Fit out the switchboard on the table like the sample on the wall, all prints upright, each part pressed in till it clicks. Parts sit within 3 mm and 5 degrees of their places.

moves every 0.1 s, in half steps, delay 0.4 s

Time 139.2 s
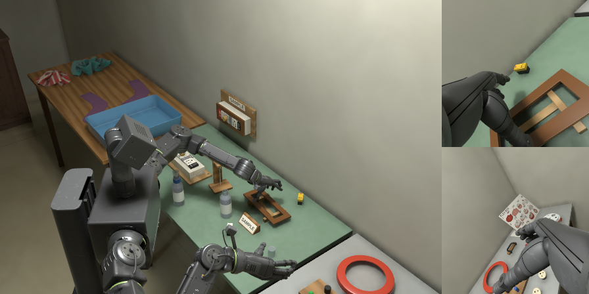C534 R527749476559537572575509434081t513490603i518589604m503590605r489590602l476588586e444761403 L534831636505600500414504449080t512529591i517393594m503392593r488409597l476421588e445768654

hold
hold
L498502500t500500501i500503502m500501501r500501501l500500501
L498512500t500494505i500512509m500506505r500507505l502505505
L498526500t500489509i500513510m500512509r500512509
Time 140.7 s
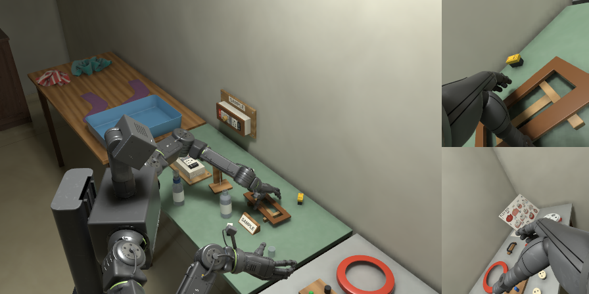C534 R527749476559537572575509434081t513490603i518589604m503590605r489590602l476588586e444761403 L534842636505600500414504449080t513523596i517400598m504399599r489401597l476403579e446772652

Lt500497502i500504502m500504503r500505502l500506504
L498502500t500497502i500504502m500505502r500506501
Lt500496502m500506501l500504502
Lt500495503i500503501m500506500r500506500l500504502
Lt500498501i500499500m500505500r500506500
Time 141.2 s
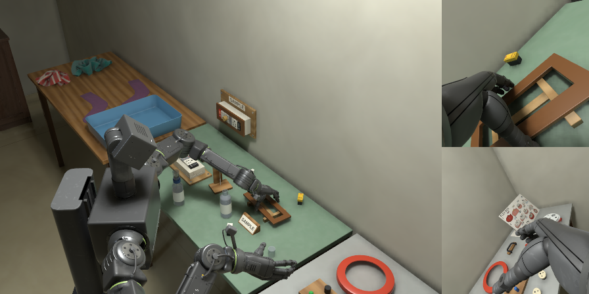C534 R527749476559537572575509434081t513490603i518589604m503590605r489590602l476588586e444761403 L534844636505600500414504449080t513517600i517410603m504407604r490408601l476412586e447772652

Lm500501500r500501500l501500500
Lt500490503i500503501m500501501r500502501l500499500
L498496498t500483504i500507502m500503501r500503501
L498474498t500479504i500509502m500506500
L500446500m500506500
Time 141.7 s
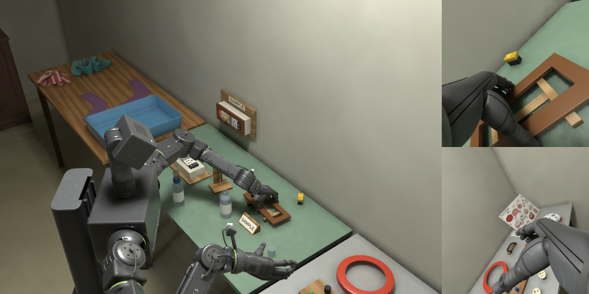C534 R527749476559537572575509434081t513490603i518589604m503590605r489590602l476588586e444761403 L534844636505600500414504449080t513515601i517411604m504414605r489415602l476418589e447772652

L498412502t498482503i500509502
L494386503
L485374509r501505501
L474372519500498500500
L457380534
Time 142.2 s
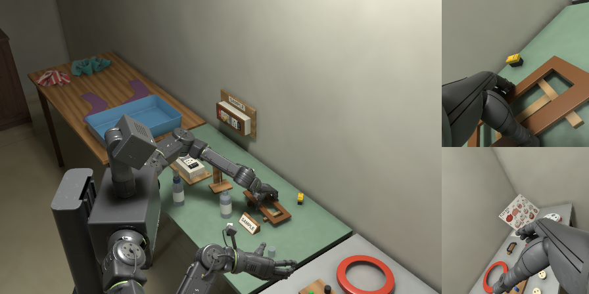C534 R528749476559537572575509434081t513490603i518589604m503590605r489590602l476588586e444761403 L534840636505600500414504449080t514512603i517412604m503413605r489413602l477418589e446771653

L442392548
L427412561498498500500t496483503
L415432572
L405454581
L400470586500498500500e391446492
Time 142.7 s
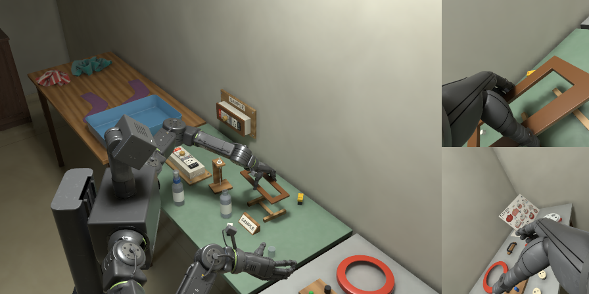C534 R527749476559537572575509434081t513490603i518589604m503590605r489590602l476588586e444761403 L529811640505600500415505448080t514512603i518412604m503413605r490413602l477418589e435758658

L400484586e394450484
L398494586500496500500
L398498586t500482503
L398498586
L398496586500498500500
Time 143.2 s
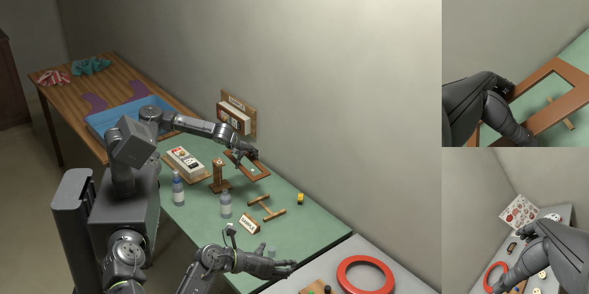C534 R527748476559537572575509434081t513490603i518589604m503590605r489590602l476588586e444760403 L510799658506600500415505447080t511512602i518412605m503413605r490413602l477418589e411744657

L398498586
L398498588498496500500e441484469
L398498588e445500473
L398500586500496500500
L398504586
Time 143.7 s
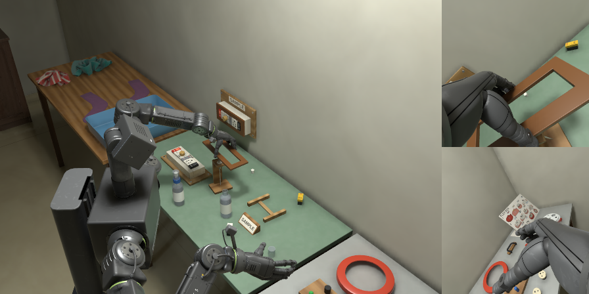C534 R527749476559537572575509434081t513490603i518589604m503590605r489590602l476588586e444761403 L489799676506600500416504446080t512512603i518412605m503413605r490413602l477418589e395736652

L400512586
L402524584500498500500
L407544577t498484503m501507501
L416564570
L433586557
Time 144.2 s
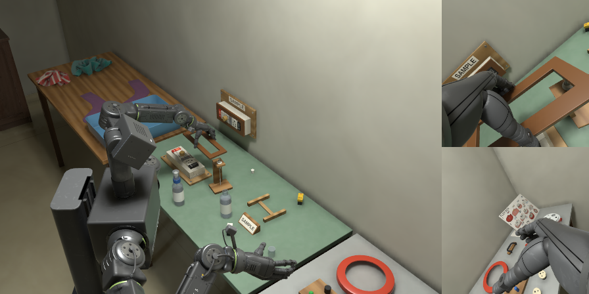C534 R527749476559537572575509434081t513490603i518589604m503590605r489590602l476588586e444761403 L466799696506600499417504444080t513512603i518412605m503413605r490413602l477418589e383736646

L450598541502498502500
L470596525
L483584512
L492560503
L496540500
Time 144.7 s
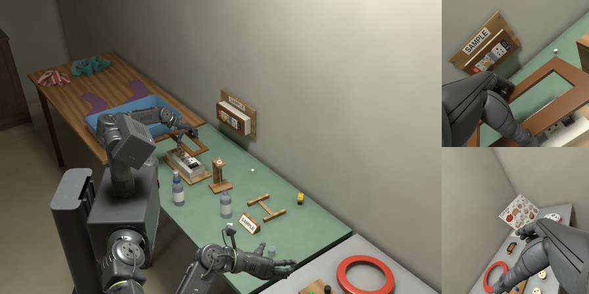C534 R527748476559537572575509434081t513490603i518589604m503590605r489590602l476588586e444761403 L446813714507600498418504443080t512512602i518412605m504413606r490413602l477418589e380752646

L498522500500500500500
L500512498
L500506498
hold
hold
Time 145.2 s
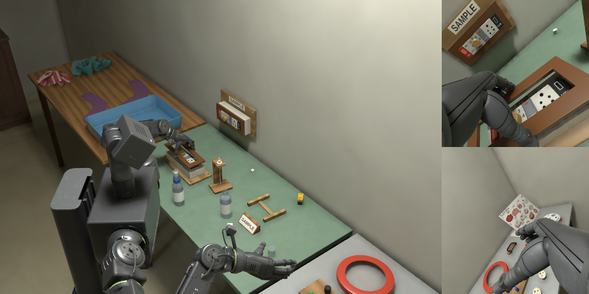C534 R527749476559537572575509434081t513490603i518589604m503590605r489590602l476588586e444761403 L442828717506600499418504442080t512512602i518412605m504414606r490413602l477418589e382760647

hold
Lt500484503i499508502
hold
hold
L500498496
hold
